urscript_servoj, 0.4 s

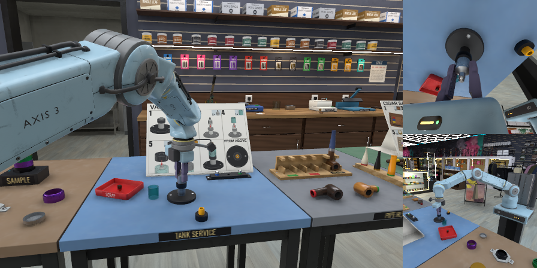R joints 36 66 18 52 -39 77 -161, 661 -339 72, 0 1 -100, -88 -47 -1, 24. Torso joints 584. Camera -24 -281 348, 97 -16 -20, -16 -99 1
servoj([0.6366, 1.1465, 0.3124, 0.9031, -0.6790, 1.3371, -2.8098])
rq_move(171)
set_torso([0.584])

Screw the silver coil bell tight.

servoj([0.5871, 1.1237, 0.1983, 0.9355, -0.5442, 1.2987, -2.1759])
rq_move(191)
